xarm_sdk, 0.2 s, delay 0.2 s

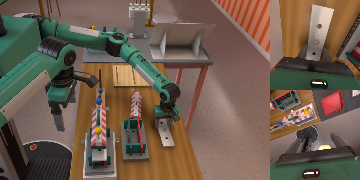R 392 -275 357, 0 0 -100, 0 -100 0, 110. L 736 28 19, 0 0 -100, -97 -23 0, 53. Base. Camera 604 -783 890, -2 77 -63, 99 8 7
right.set_servo_cartesian([392.2, -274.9, 357.2, -179.9, 0.1, 0.0])
right.set_gripper_position(850)
left.set_servo_cartesian([736.0, 27.7, 19.4, 179.8, 0.2, -76.6])
left.set_gripper_position(406)
base.move(0.0, 0.0, 0.0)

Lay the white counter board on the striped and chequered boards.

right.set_servo_cartesian([391.9, -274.9, 357.3, -180.0, 0.1, 0.0])
left.set_servo_cartesian([718.9, 16.6, 79.8, 179.8, 0.3, -77.1])
left.set_gripper_position(331)
base.move(-0.1, -0.1, 0.0)
